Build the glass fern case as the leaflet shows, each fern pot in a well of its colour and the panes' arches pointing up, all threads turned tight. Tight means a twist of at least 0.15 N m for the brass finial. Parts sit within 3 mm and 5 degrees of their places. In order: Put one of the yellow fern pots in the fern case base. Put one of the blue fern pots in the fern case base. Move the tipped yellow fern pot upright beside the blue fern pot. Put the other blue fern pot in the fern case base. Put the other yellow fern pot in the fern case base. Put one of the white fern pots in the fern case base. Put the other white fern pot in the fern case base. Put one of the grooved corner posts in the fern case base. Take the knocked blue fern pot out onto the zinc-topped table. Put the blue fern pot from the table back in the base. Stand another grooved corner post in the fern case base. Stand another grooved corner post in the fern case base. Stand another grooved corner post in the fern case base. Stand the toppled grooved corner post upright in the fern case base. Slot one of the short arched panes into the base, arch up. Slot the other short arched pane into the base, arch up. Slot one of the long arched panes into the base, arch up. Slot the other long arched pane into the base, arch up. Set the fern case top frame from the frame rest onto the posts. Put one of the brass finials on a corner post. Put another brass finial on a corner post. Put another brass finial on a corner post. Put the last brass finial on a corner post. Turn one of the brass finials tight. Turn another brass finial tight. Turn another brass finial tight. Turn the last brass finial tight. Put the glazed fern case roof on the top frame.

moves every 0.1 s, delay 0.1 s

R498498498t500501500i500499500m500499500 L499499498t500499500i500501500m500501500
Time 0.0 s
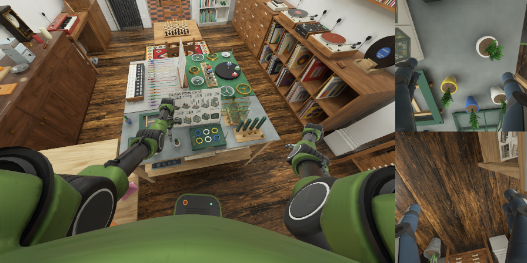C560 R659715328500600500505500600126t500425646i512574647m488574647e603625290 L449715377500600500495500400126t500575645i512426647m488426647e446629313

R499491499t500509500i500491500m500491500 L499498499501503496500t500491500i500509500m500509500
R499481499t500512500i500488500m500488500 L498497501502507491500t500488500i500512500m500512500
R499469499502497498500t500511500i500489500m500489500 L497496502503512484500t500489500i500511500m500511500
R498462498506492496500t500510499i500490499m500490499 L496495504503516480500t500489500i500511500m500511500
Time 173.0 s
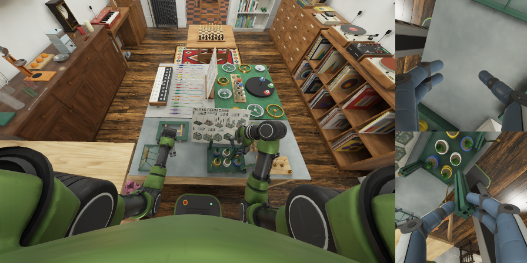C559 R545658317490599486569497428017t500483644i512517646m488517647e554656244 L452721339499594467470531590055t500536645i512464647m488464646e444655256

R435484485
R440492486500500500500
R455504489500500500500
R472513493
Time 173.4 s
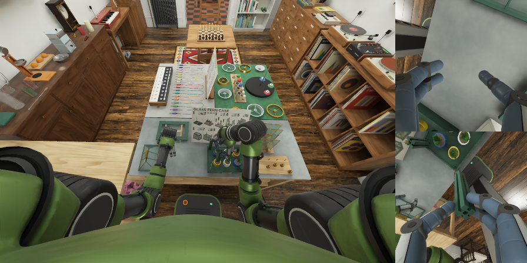C559 R524652312491599486569496428017t500483644i512517646m488517647e553656245 L452721339499594467470531590055t500536645i512464647m488464646e444655256

R487514496
hold
hold
hold
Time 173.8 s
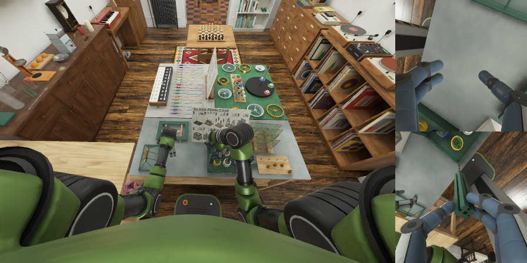C559 R516656310491599486569496428017t500483644i512517646m488517647e553656242 L452721339499594467470531590055t500536645i512464647m488464646e444655256

hold
Rt500511496m500489495
R500499500
R503500503
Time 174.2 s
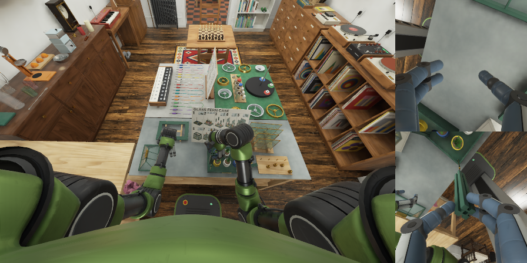C559 R516656310491599486569496428017t500483644i512517646m488516646e553656242 L452721339499594467470531590055t500536645i512464647m488464646e444655256

R507500506499500500500
R510501508498500500500
R510501508497500500500
R507502506
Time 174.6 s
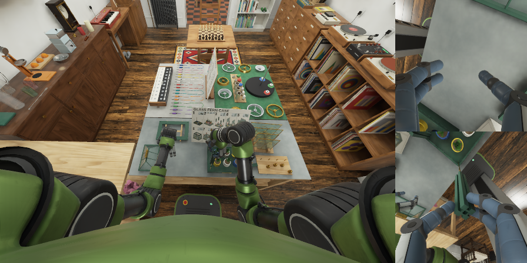C559 R518657312491598485569495428017t500483644i512516646m488516646e553656243 L452721339499594467470531590055t500536645i512464647m488464646e444655256

R503502503
R501503500
R500504499
R500505498
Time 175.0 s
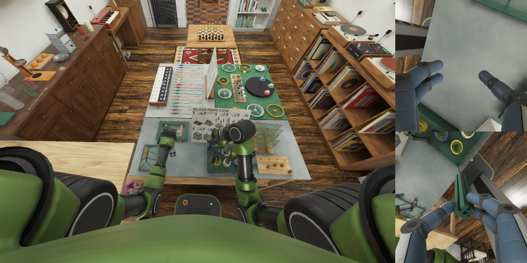C559 R520658314491598483569494428017t500483644i512516646m488516646e553656245 L452721339499594467470531590055t500536645i512464647m488464646e444655256

R500505499
hold
R500501499i500489495m500489496
hold
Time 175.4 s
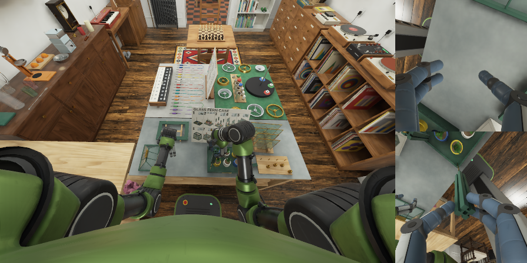C559 R520659314491598483569494428017t500483644i512516646m488516646e553656244 L452721339499594467470531590055t500536645i512464647m488464646e444656256

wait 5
R501500498
hold
hold
R500499499
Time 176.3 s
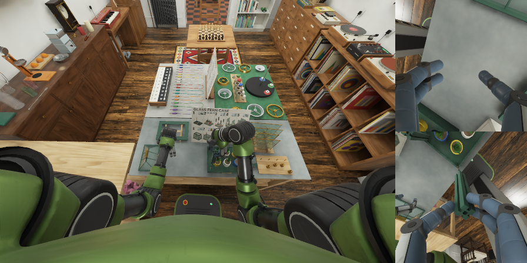C559 R520660313491598483569494428016t500483644i512516646m488516646e553656243 L452721339499594467470531590055t500536645i512464647m488464646e444655256

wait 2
R500510499
R500522499
R500540498
R501552498
